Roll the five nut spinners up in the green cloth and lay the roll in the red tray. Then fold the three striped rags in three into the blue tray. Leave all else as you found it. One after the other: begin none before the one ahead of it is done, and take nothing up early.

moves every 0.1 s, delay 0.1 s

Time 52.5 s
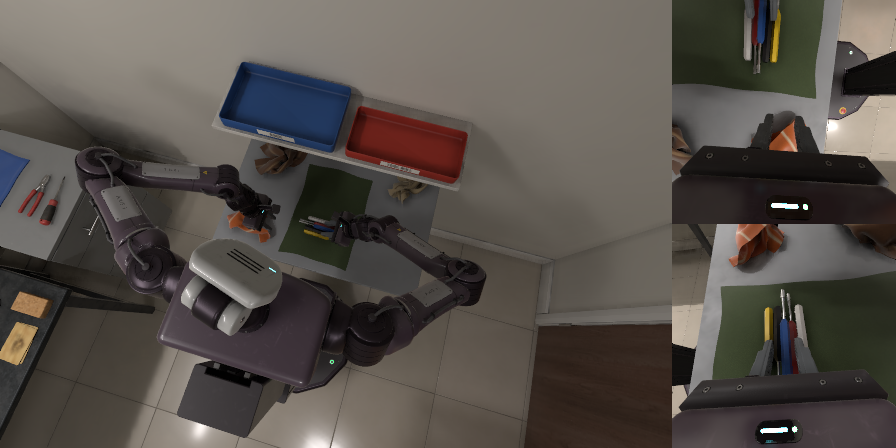C574 R491817341436574520529499596030e578723281 L446799341525597492471500404030e363697342

hold
R500499499
R501494498
R502488498
R504482497
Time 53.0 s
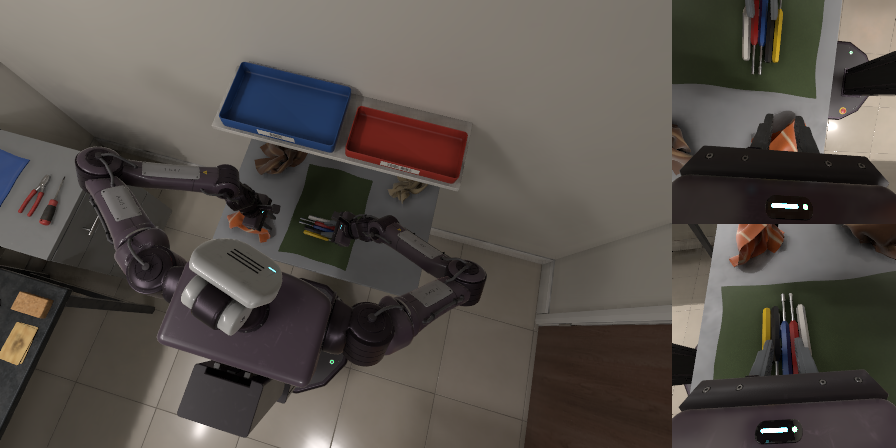C574 R491816341436574520529500596030e579722280 L446800341525597492471500404030e363697342

R506478496500500498500e507485498 L500500498
R506481490498500493500 L504501495500500502500
R507489483496500488500 L508503492501500503500
R507497479495500486500 L512506489502500505500
R506502479495500485500 L514508485502500506500
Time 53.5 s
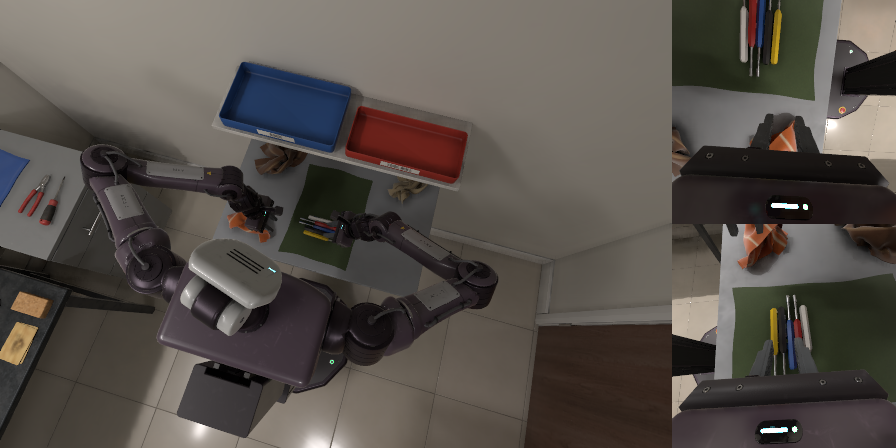C574 R495807336444581518529499596030e582715279 L448800340523597493471500404030e367697345

R506504479495499485500 L516508484502500507500
R506503479496499485500 L517508484502500507500
R505503478496500484500 L517508484503500507500
R505503478495500484500 L516508483503500507500
R506502479495500485500 L515508484502500506500
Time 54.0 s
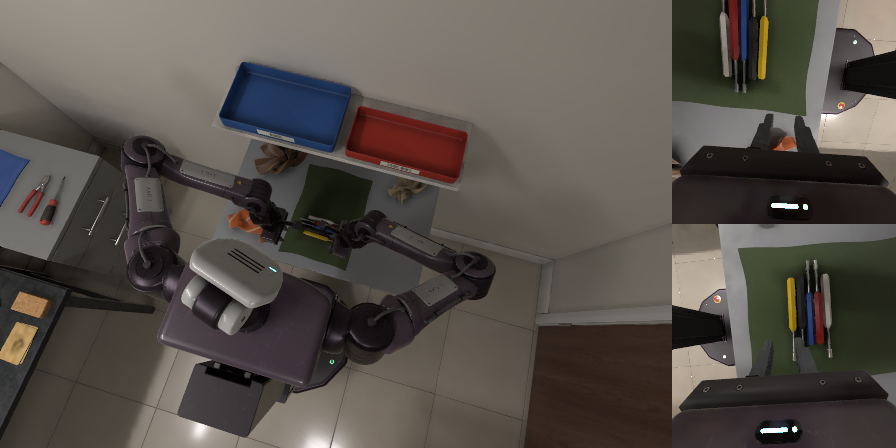C574 R498809325469595510529499596030e580714285 L457805332510599497471500404030e387702353

R506503479495500485500e483500526 L514510486502500506500
R505506480495500485500 L510513489501500505500
R505509482496500486500 L506515493501500503500e521509500
R503513488498500491500 L502516496e512507499
R501515494499500496500 L501515498
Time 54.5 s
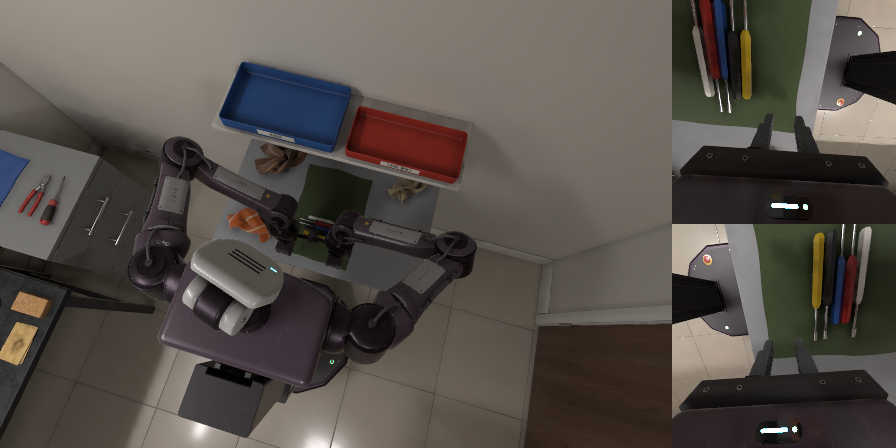C574 R502812314496600501529500596030e571716297 L464812325500600500471500404030e405709355

R500513498 L500513499
R500511499 L499510499
L499505500
R499501499 L500501499
L500500499
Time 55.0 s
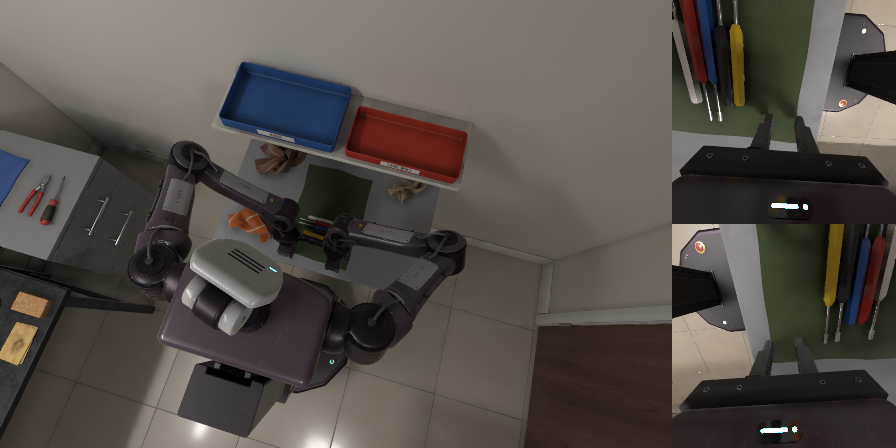C574 R502818313500600500529500596030e568719298 L464818325500600500471500404030e407712355

hold
hold
R499503500 L500503499
R499507500 L500507499
R500508499 L499508499
R500507499 L499506500
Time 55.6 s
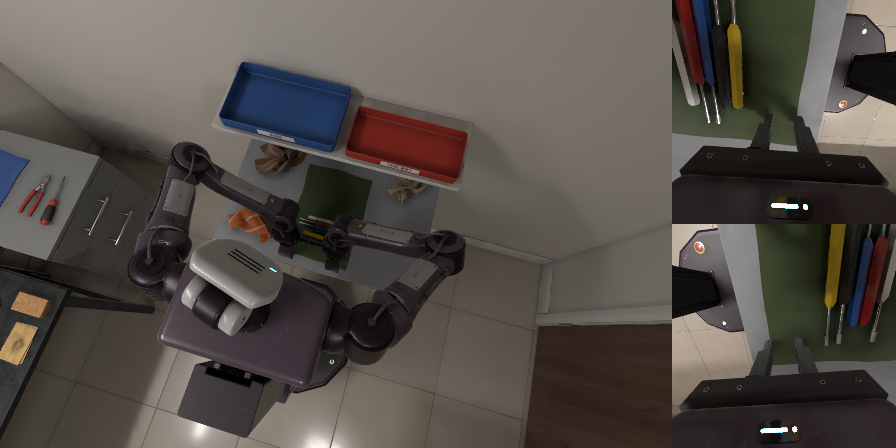C574 R502820313500600500529500596030e568720298 L464820325500600500471500404030e407713354

L499503500
L499501499
hold
hold
R499500499
R499501499 L500501499
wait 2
